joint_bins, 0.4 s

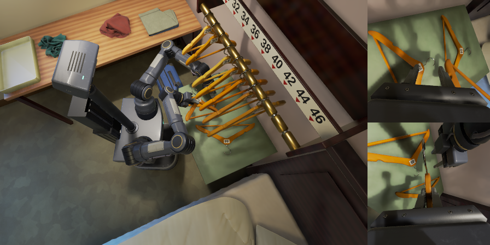R joints -17 62 65 109 73 -93 18, 409 133 971, 75 8 -65, 65 7 76, 14. L joints 59 68 94 104 93 -73 43, 535 224 902, 42 -28 -86, -9 -96 27, 50. Torso joints 452. Base. Camera 391 -331 1966, -5 32 -95, 100 3 -4

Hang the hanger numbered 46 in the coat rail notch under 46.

138 119 157 129 143 126 167 0 156 137 133 148 119 146 111 116 128 128 128 128
